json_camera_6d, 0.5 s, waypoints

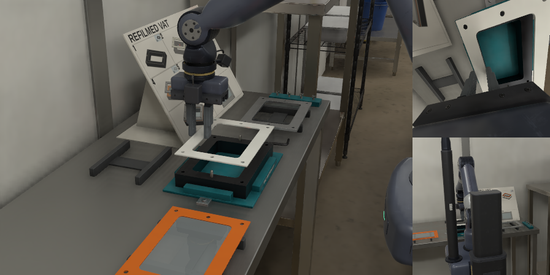R -14 -14 1105, 0 91 40, 93 14 -33, 24. Base. Camera 1382, -1 -91 -40
{"arm": {"position": [-0.014, -0.014, 1.105], "rotation": [0.359, -0.378, 0.853, 0.933, 0.142, -0.330], "gripper": 0.024}, "base": [0.000, 0.000, 0.000]}

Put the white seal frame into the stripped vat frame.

{"arm": {"position": [-0.015, 0.010, 1.116], "rotation": [0.358, -0.378, 0.854, 0.934, 0.141, -0.330], "gripper": 0.000}, "base": [0.000, 0.000, 0.000]}
